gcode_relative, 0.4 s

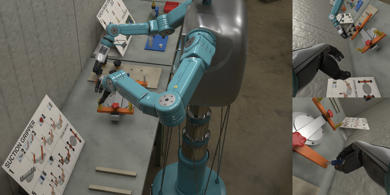R 552 -118 985, 35 -4 -94, 12 99 0, 14, tips 15 32 124, 24 60 126, 6 60 126. L 429 260 1122, 42 2 -91, -36 92 -15, 52, tips 16 -13 125, 24 -80 125, 6 -80 125. Base. Camera 20 1511 2167, 13 -77 -63, -99 -17 1

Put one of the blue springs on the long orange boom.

T1 G91 G1 X0.1 Y-0.1 Z-29.9 A0.0 B0.0 C0.0 S0.0
T1 M100 (thumb) 0.2 4.1 -1.1
T1 M100 (middle) 0.0 -1.3 -1.0
T2 G91 G1 X0.0 Y0.0 Z0.0 A0.0 B0.0 C0.0 S52.2
